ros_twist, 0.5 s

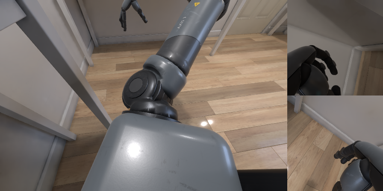R 253 -681 574, -26 -12 -96, 93 24 -28, 96, tips 17 -13 122, 29 106 123, 6 107 125, -18 107 121. L 147 650 403, -43 26 -86, -24 -96 -16, 11, tips 17 -27 108, 26 -65 109, 6 -44 75, -13 -41 67. Base. Head -77 53. Camera 66 -73 772, 13 -59 -80, -98 -22 0

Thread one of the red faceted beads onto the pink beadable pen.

right_twist: {linear: {x: 0.000, y: 0.000, z: 0.000}, angular: {x: 0.00, y: 0.00, z: 0.00}}
right_gripper: {position: 0.096}
right_thumb: {thumb_x: 0.000, thumb_y: 0.000, thumb_z: 0.000}
right_index: {index_x: 0.000, index_y: 0.000, index_z: 0.000}
right_middle: {middle_x: 0.000, middle_y: 0.000, middle_z: 0.000}
right_ring: {ring_x: 0.000, ring_y: 0.000, ring_z: 0.000}
left_twist: {linear: {x: -0.022, y: 0.017, z: -0.109}, angular: {x: -0.27, y: -0.13, z: 0.14}}
left_gripper: {position: 0.011}
left_thumb: {thumb_x: 0.000, thumb_y: 0.000, thumb_z: 0.000}
left_index: {index_x: 0.000, index_y: 0.000, index_z: 0.000}
left_middle: {middle_x: 0.000, middle_y: 0.000, middle_z: 0.000}
left_ring: {ring_x: 0.000, ring_y: 0.000, ring_z: 0.000}
cmd_vel: {linear: {x: 0.000, y: 0.000}, angular: {z: 0.000}}
head: {pan: 0.00, tilt: 0.00}
